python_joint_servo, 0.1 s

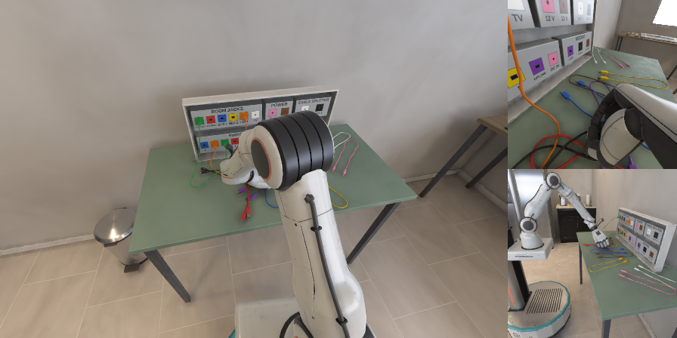R joints -20 30 112 -83 46 152, 691 79 9, 44 15 -88, 23 -97 -5, 0, tips 25 56 150, 27 79 152, 9 61 100, -14 57 90, -30 56 81. Torso joints 461. Base. Camera 24 149 731, 71 -7 -70, -10 -100 0
arm.servo_j([-0.342, 0.528, 1.950, -1.447, 0.809, 2.658])
arm.gripper.move(0.000)
arm.move_thumb(0.025, 0.056, 0.150)
arm.move_index(0.027, 0.079, 0.152)
arm.move_middle(0.009, 0.061, 0.100)
arm.move_ring(-0.014, 0.057, 0.090)
arm.move_little(-0.030, 0.056, 0.081)
torso.move(0.461)
base.move(0.000, 0.000, 0.000)

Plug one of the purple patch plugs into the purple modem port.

arm.servo_j([-0.343, 0.539, 1.952, -1.466, 0.806, 2.686])
arm.gripper.move(0.009)
arm.move_thumb(0.024, 0.045, 0.155)
arm.move_index(0.025, 0.088, 0.156)
arm.move_middle(0.009, 0.061, 0.104)
arm.move_ring(-0.014, 0.057, 0.094)
arm.move_little(-0.030, 0.056, 0.084)
